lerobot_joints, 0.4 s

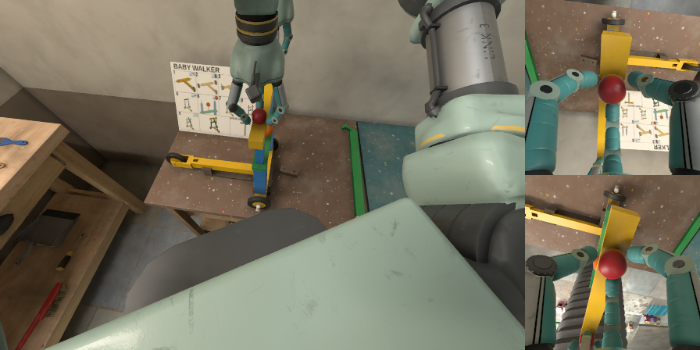R joints 112 33 -105 74 -109 114 -44, 582 -246 445, 0 0 -100, -70 -71 0, 39, tips 0 -28 147, 24 13 147, -24 13 147. L joints 123 -9 -105 85 152 -90 27, 399 -141 446, 0 0 -100, -10 100 0, 40, tips 0 28 147, 24 -14 147, -24 -14 147. Torso joints 482. Base. Camera 91 -28 742, 48 -19 -86, -37 -93 0
{"right_j1.pos": 112.2, "right_j2.pos": 33.3, "right_j3.pos": -105.0, "right_j4.pos": 73.7, "right_j5.pos": -109.3, "right_j6.pos": 113.7, "right_j7.pos": -44.5, "right_grip.pos": 28, "right_thumb_x.pos": 0.0, "right_thumb_y.pos": -27.6, "right_thumb_z.pos": 146.6, "right_index_x.pos": 23.9, "right_index_y.pos": 13.5, "right_index_z.pos": 146.7, "right_middle_x.pos": -24.2, "right_middle_y.pos": 13.4, "right_middle_z.pos": 146.8, "left_j1.pos": 123.3, "left_j2.pos": -8.8, "left_j3.pos": -104.9, "left_j4.pos": 84.8, "left_j5.pos": 152.3, "left_j6.pos": -90.1, "left_j7.pos": 26.8, "left_grip.pos": 28, "left_thumb_x.pos": 0.0, "left_thumb_y.pos": 27.9, "left_thumb_z.pos": 146.5, "left_index_x.pos": 23.9, "left_index_y.pos": -13.8, "left_index_z.pos": 146.8, "left_middle_x.pos": -24.1, "left_middle_y.pos": -13.8, "left_middle_z.pos": 146.8, "t1.pos": 481.7, "forward.pos": 0.0, "left.pos": 0.0, "turn_left.pos": 0.0}

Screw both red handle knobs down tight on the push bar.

{"right_j1.pos": 114.3, "right_j2.pos": 32.8, "right_j3.pos": -109.2, "right_j4.pos": 73.8, "right_j5.pos": -105.0, "right_j6.pos": 110.3, "right_j7.pos": -102.3, "right_grip.pos": 27, "right_thumb_x.pos": 0.0, "right_thumb_y.pos": -26.9, "right_thumb_z.pos": 146.5, "right_index_x.pos": 23.6, "right_index_y.pos": 13.5, "right_index_z.pos": 146.6, "right_middle_x.pos": -23.4, "right_middle_y.pos": 13.1, "right_middle_z.pos": 146.8, "left_j1.pos": 125.2, "left_j2.pos": -9.5, "left_j3.pos": -107.4, "left_j4.pos": 84.8, "left_j5.pos": 153.9, "left_j6.pos": -87.4, "left_j7.pos": 77.6, "left_grip.pos": 28, "left_thumb_x.pos": 0.0, "left_thumb_y.pos": 27.1, "left_thumb_z.pos": 146.5, "left_index_x.pos": 24.0, "left_index_y.pos": -13.9, "left_index_z.pos": 146.7, "left_middle_x.pos": -23.3, "left_middle_y.pos": -13.5, "left_middle_z.pos": 146.7, "t1.pos": 481.9, "forward.pos": 0.0, "left.pos": 0.2, "turn_left.pos": 0.0}
